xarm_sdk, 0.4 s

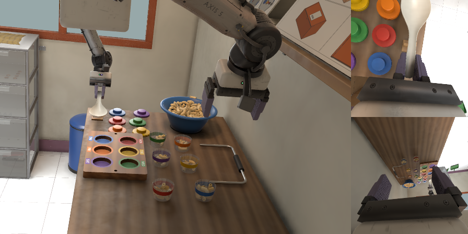R 255 -507 472, 2 31 -95, -100 7 0, 94. L 83 529 94, -6 -64 -77, -100 9 1, 18. Base. Camera -78 -1245 775, 26 88 -39, 96 -23 13
right.set_servo_cartesian([254.9, -506.6, 472.2, 179.8, 18.0, -94.1])
right.set_gripper_position(850)
left.set_servo_cartesian([83.2, 529.1, 93.8, 179.6, -39.7, -95.1])
left.set_gripper_position(164)
base.move(0.0, 0.0, 0.0)

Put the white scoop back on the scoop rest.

right.set_servo_cartesian([255.0, -506.6, 472.3, 179.8, 18.1, -94.1])
left.set_servo_cartesian([81.2, 528.4, 48.9, 179.6, -40.0, -95.8])
left.set_gripper_position(0)
